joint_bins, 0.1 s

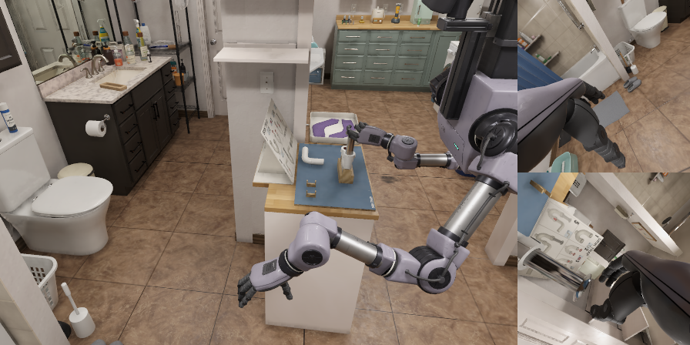R joints -44 4 132 -99 -34 11, 302 -363 288, 38 -92 7, 92 38 6, 45, tips 15 17 124, 23 76 126, 5 77 125, -11 40 66, -27 37 60. L joints 25 25 92 25 -79 1, 592 425 179, 0 0 -100, -100 0 0, 96, tips 15 12 123, 26 -105 124, 5 -106 125, -16 -106 122, -40 -102 103. Torso joints 629. Base. Camera 522 996 919, 12 -83 -54, -99 -14 -2

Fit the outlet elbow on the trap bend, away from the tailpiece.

134 142 129 154 116 119 118 128 128 128 128 128 128 128 128 128 128 128 128 128 128 128 128 128 128 128 128 128 255 128 128 128 128 128 128 128 128 128 128 128 128 128 128 128 128 128 128 128
